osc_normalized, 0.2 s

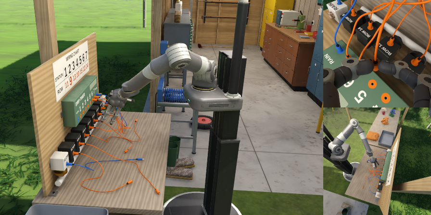R 615 -135 255, 45 -65 -61, 13 73 -68, 6, tips 0 -18 159, 30 108 170, 0 12 161, -30 107 170. Base. Camera 589 1739 1005, -15 -91 -38, -99 15 3

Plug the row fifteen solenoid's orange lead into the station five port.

[0.119, -0.020, 0.030, -0.031, -0.023, -0.024, 1.00, 0.000, 0.006, -0.003, 0.000, -0.006, 0.000, 0.000, -0.009, -0.006, 0.000, -0.006, 0.004, 0.000, 0.000, 0.000]
